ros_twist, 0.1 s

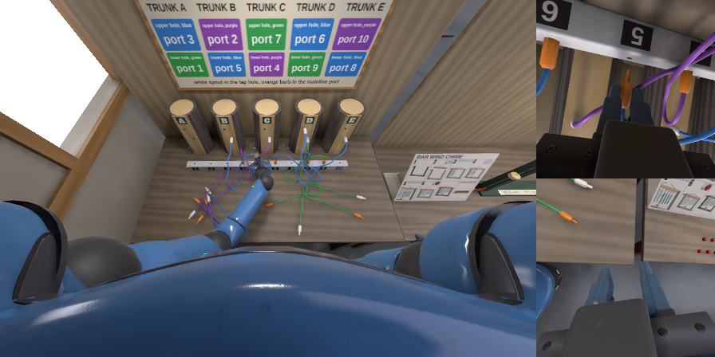R 209 -550 1092, 50 -22 -84, 20 -91 35, 36. L 625 49 947, 84 16 -51, -18 98 1, 15. Base. Head 0 62. Camera 96 0 1738, 47 0 -88, 0 -100 0

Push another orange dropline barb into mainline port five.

right_twist: {linear: {x: 0.000, y: 0.000, z: 0.000}, angular: {x: 0.00, y: 0.00, z: 0.00}}
right_gripper: {position: 0.036}
left_twist: {linear: {x: 0.007, y: -0.001, z: -0.052}, angular: {x: 0.00, y: 0.00, z: 0.00}}
left_gripper: {position: 0.000}
cmd_vel: {linear: {x: 0.000, y: 0.000}, angular: {z: 0.00}}
head: {pan: 0.00, tilt: 0.00}
